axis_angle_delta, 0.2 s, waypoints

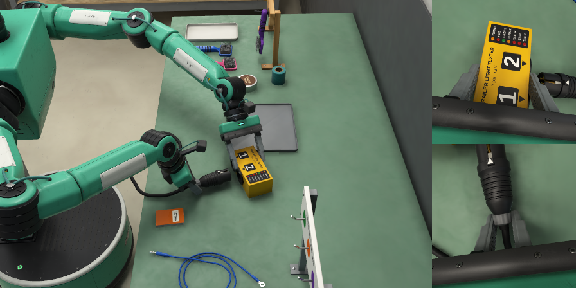R 600 -338 20, 40 13 -91, 29 -96 -1, 23. L 752 -284 52, 21 -68 -71, -96 -29 0, 70. Camera 654 -1265 1075, 1 72 -70, 100 -4 -3

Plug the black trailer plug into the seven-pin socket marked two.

right position: 1.2 -1.2 0.1; rotation: -0.22 -0.95 0.20 0.2; gripper: 0.0
left position: -0.2 0.0 -0.2; rotation: 0.22 0.60 -0.77 0.2; gripper: 6.0
